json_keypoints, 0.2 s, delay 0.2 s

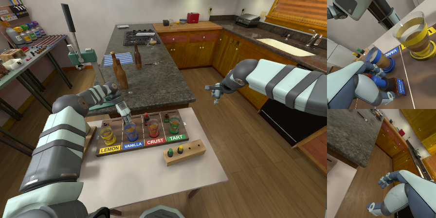R 637 -131 251, 0 0 -100, 100 1 0, 46, tips 12 10 104, 20 68 106, 6 68 106, -9 34 55. L 527 339 87, 0 0 -100, 56 83 0, 37, tips 12 -14 104, 20 -64 105, 5 -65 106, -8 -34 54. Base. Camera 136 19 645, 68 16 -71, 22 -98 0
{"right": {"points": [637.3, -131.2, 370.8, 604.4, -131.0, 250.8, 670.1, -130.5, 250.8], "thumb": [12.3, 10.0, 104.3], "index": [20.0, 68.2, 105.6], "middle": [5.8, 68.4, 105.8], "ring": [-8.6, 33.7, 55.3]}, "left": {"points": [526.7, 339.2, 207.1, 542.7, 363.2, 87.2, 510.7, 315.6, 87.1], "thumb": [12.3, -14.4, 104.2], "index": [19.7, -64.1, 105.2], "middle": [5.2, -64.7, 105.6], "ring": [-8.2, -34.4, 54.0]}, "base": [0.0, 0.0, 0.000]}

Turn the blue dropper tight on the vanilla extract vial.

{"right": {"points": [637.0, -130.8, 370.9, 604.2, -130.5, 251.0, 669.9, -130.1, 250.9], "thumb": [12.2, 10.0, 104.4], "index": [20.0, 68.9, 105.6], "middle": [5.7, 68.3, 105.8], "ring": [-8.6, 33.8, 55.1]}, "left": {"points": [526.4, 338.7, 208.2, 517.7, 366.3, 88.3, 534.8, 311.8, 88.1], "thumb": [12.5, -13.9, 104.2], "index": [19.6, -64.1, 105.2], "middle": [5.2, -64.0, 105.6], "ring": [-8.0, -34.4, 54.8]}, "base": [-0.1, -0.2, 0.000]}
